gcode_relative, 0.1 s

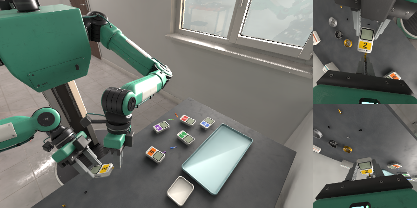R 564 -106 105, 63 17 -76, -60 72 -34, 44. L 615 -42 128, 16 -31 -94, -60 72 -34, 5. Camera 902 -141 589, -57 53 -63, 70 72 -2

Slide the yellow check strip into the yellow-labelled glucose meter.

T1 G91 G1 X0.0 Y0.0 Z0.0 A0.0 B0.0 C0.0 S29.7
T2 G91 G1 X-0.9 Y-1.3 Z-0.6 A0.0 B0.0 C0.0 S0.0
